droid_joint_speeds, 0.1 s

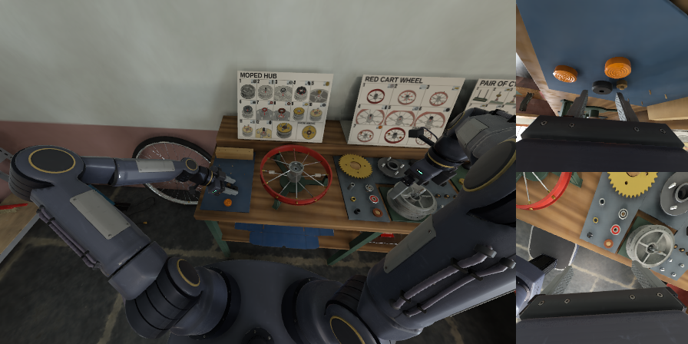R joints -36 20 -75 92 3 70 -67, 389 -422 217, 0 0 -100, 50 -86 0, 110. L joints 45 44 39 112 -8 24 98, 465 151 26, 23 -63 -74, 94 34 0, 51. Torso joints 480. Base. Head 5 52. Camera 48 7 679, 61 5 -79, 9 -100 0

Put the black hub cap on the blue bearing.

[0.00, 0.00, 0.00, 0.00, 0.00, 0.00, 0.00, 0.00, 0.01, 0.02, -0.01, 0.00, -0.01, -0.01, -0.01, 0.54, 0.000, 0.000, 0.000, 0.00, 0.00, 0.00]
